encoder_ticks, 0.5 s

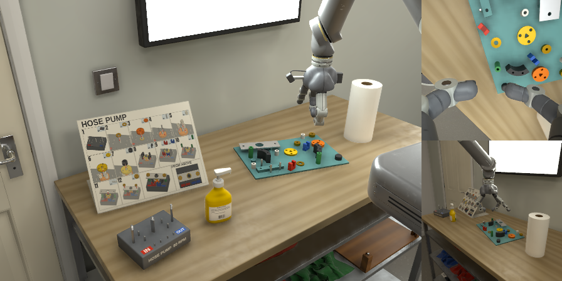R joints -12 37 -26 105 9 50 -11, 593 -80 1009, 0 0 -100, 88 -48 0, 34, tips 0 -30 158, 30 124 157, 0 27 160, -30 124 157. Torso joints 876. Base. Camera -308 716 1535, 80 -38 -46, -44 -90 -1
1914,2474,1755,3238,2156,2620,1924,34,0,-30,158,30,124,157,0,27,160,-30,124,157,876,0,0,2048

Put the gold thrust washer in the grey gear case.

1874,2520,1710,3227,2231,2615,2124,34,0,-30,158,30,125,157,0,27,160,-30,125,157,876,0,0,2048
